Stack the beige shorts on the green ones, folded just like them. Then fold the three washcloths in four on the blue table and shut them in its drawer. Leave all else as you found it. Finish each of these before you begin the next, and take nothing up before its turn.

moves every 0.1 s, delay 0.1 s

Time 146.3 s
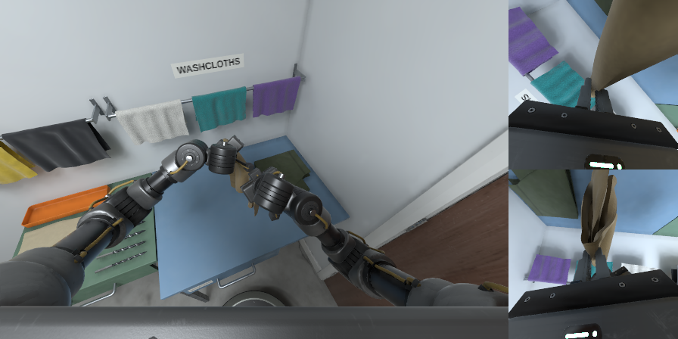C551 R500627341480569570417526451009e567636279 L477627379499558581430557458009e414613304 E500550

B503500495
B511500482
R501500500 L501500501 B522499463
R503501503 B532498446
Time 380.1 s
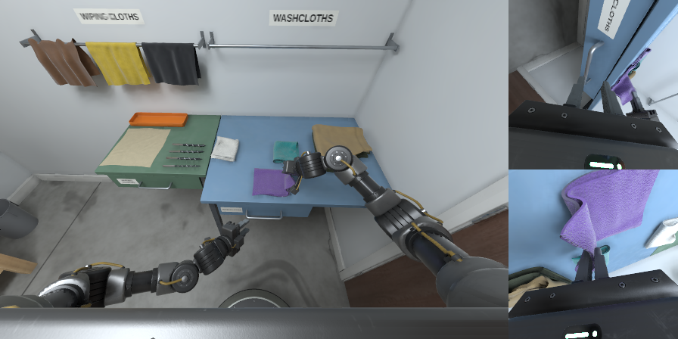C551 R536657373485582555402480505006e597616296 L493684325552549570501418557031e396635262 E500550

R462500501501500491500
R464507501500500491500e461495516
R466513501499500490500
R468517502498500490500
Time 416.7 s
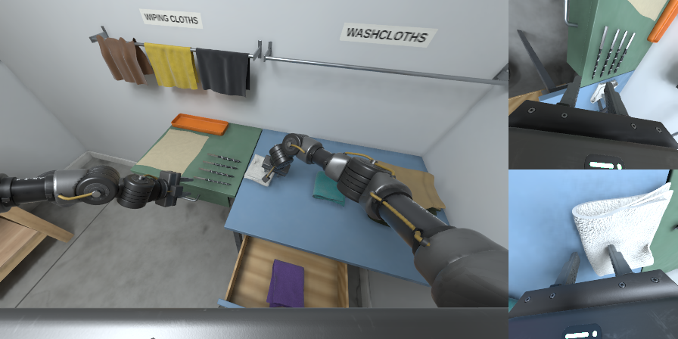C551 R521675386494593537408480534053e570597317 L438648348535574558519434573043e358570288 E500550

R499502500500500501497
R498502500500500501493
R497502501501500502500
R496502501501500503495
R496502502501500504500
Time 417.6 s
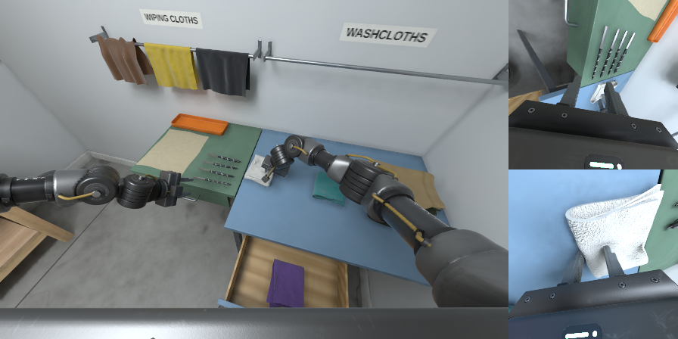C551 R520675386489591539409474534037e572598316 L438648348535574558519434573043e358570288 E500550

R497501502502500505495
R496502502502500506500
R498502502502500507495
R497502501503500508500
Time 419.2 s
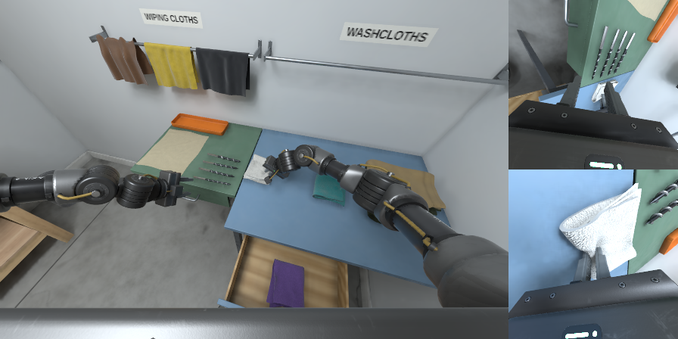C551 R516674388470583546417453531010e581603312 L438648348535574558519434573043e358570288 E500550

R500502500499500500495
R500502500499500500495
hold
hold
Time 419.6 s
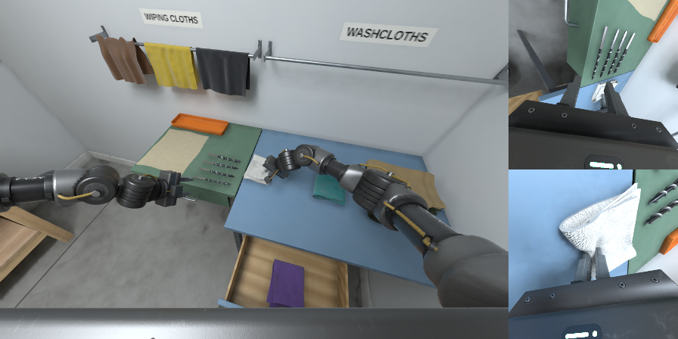C551 R516674388470584546417453531009e581603312 L438648348535574558519434573043e358570288 E500550

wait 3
R499496500500500500500
R498488500500500501500
R495477500
R492469501501500502500
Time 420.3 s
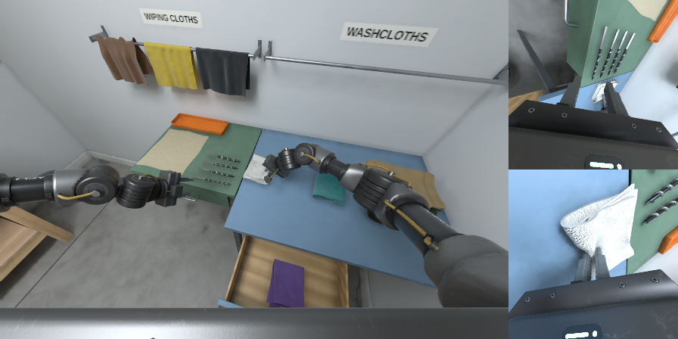C551 R516672387470583546418453531009e581603312 L438648348535574558519434573043e358570288 E500550

R488465501502500503500
R485465500503501504500e503489505
R485466499503500504500
R485466497503500504500
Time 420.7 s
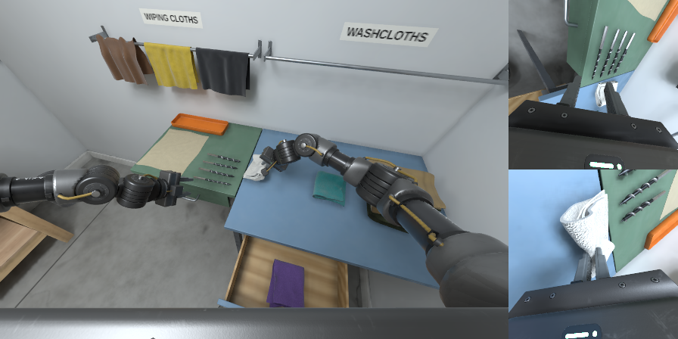C551 R511659388467581548419449530008e583600314 L438648348535574558518434573043e358570288 E500550

R487468491503499505500
R487469485503497505500
R490477477502494504500
R491484471500491502500
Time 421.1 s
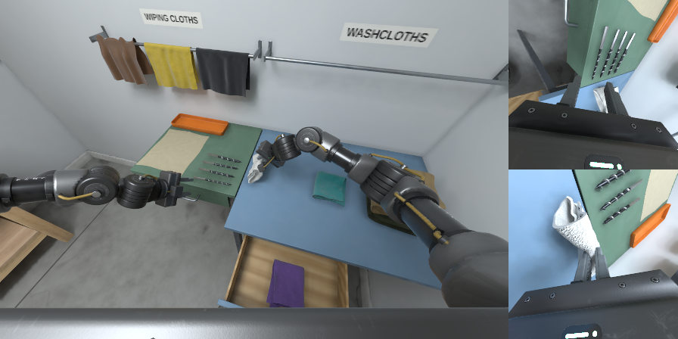C551 R506648384462577550422444526008e585597314 L439648348535574558518434573043e358570288 E500550

R494493465499488501500e515500496
R494496463498485500500
R496498461498484500500
R496498461498483500500
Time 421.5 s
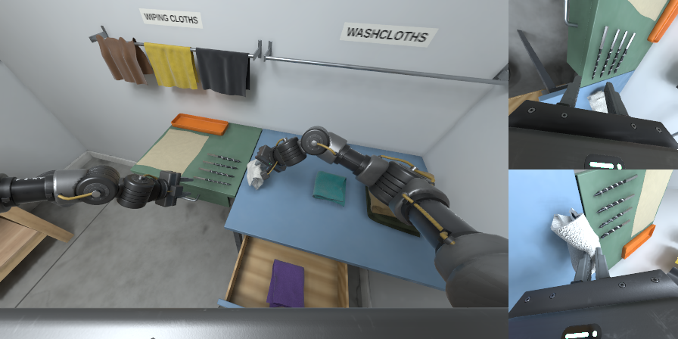C551 R504644371454578543419444515008e590597313 L438648348535574558519434573043e358570288 E500550

R497499461499483499500
R497500461499483499500
R497501461499483499500
R498501461499482499500
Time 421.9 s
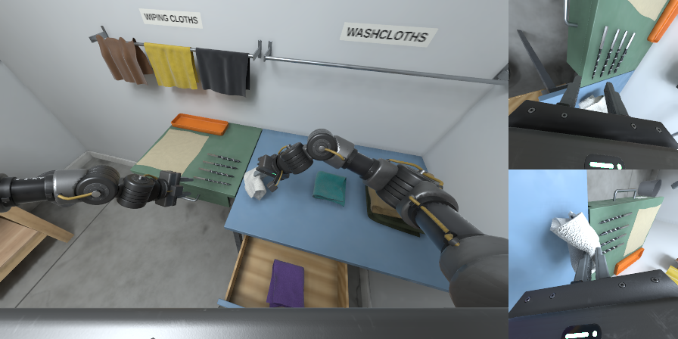C551 R502644357447579531417445498008e595598311 L438648348535574558519434573043e358570288 E500550

R498501461499482499500e510498497
R499501462499482499500
R499501468499485499500
R499502475499489500500
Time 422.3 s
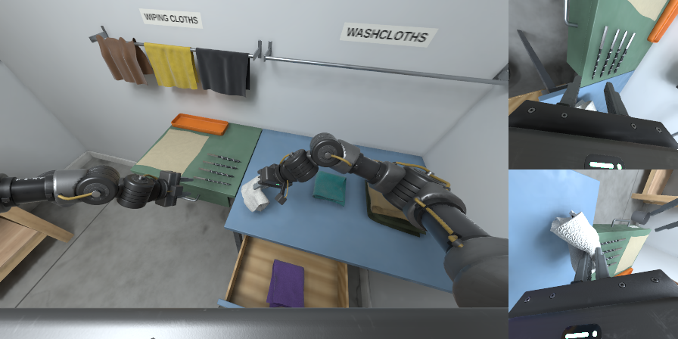C551 R502644342442580518418446480008e598598310 L438648348535574558519434573043e358570288 E500550

R499501486500494500500
R500501494500497500500
hold
hold
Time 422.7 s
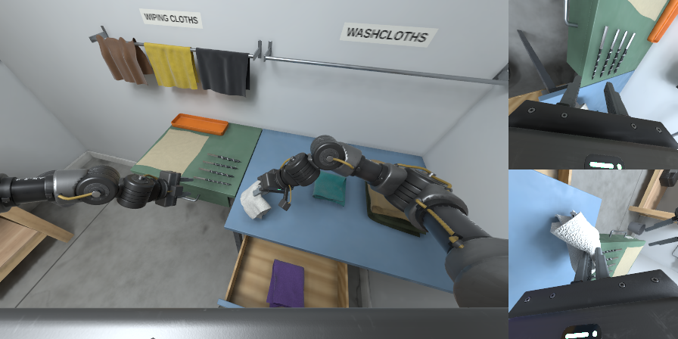C551 R501645337441580513420446475008e599598309 L438648348535574558519434573043e358570288 E500550

hold
R500499500
hold
hold
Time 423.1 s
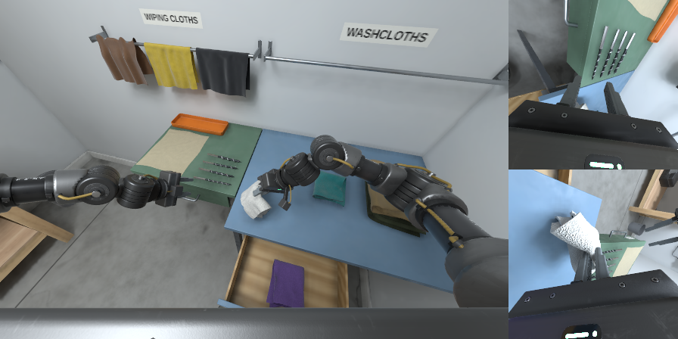C551 R501645337441580513420446475008e599598309 L438648348535574558519434573043e358570288 E500550

hold
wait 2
B500500495
B500500485
B500500470
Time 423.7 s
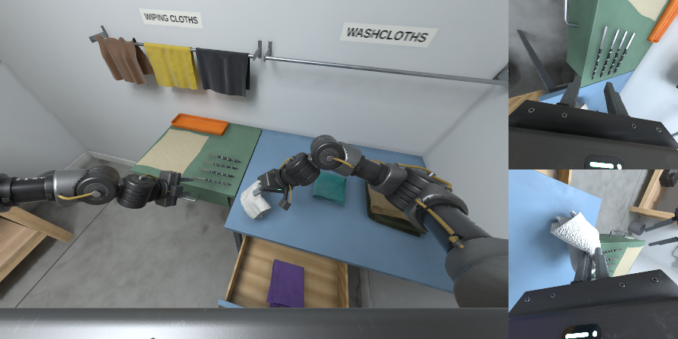C551 R501645337441580513420446475008e599598309 L438648348535574558518434573043e358570288 E500550

R502500500 L502500500 B500500456
L503500501 B500500443
R503500500 B500500435
B500500427
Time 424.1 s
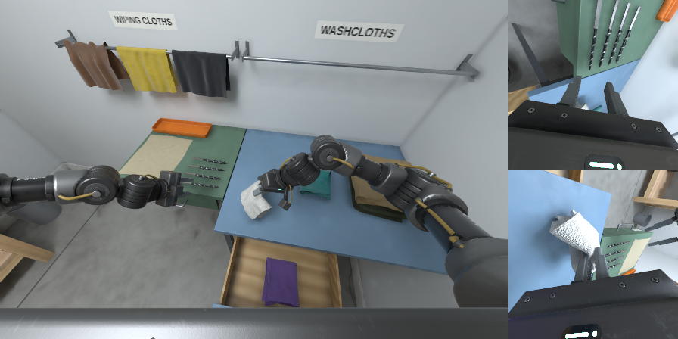C551 R502645337442580513420446474008e600598309 L439648348535574558518434573043e359570288 E500550

L501499500 B500500423
B500500421
B499500424
R501500500500501500500 B499500427
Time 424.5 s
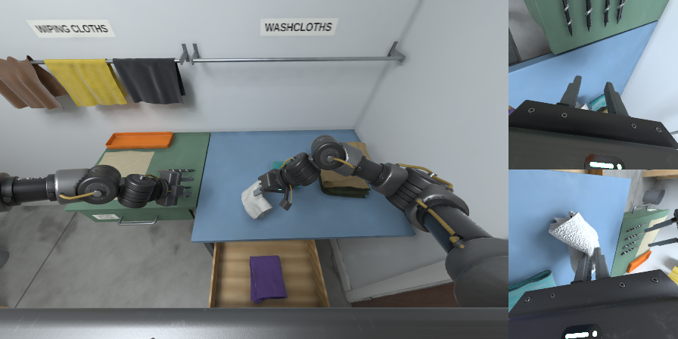C551 R502645337441580513420446474008e600598309 L439648348535574558519434573043e359570288 E500550

B500500434
R500499499 B500500445
L499500499 B500500457
R498500500 L498500499 B500500470
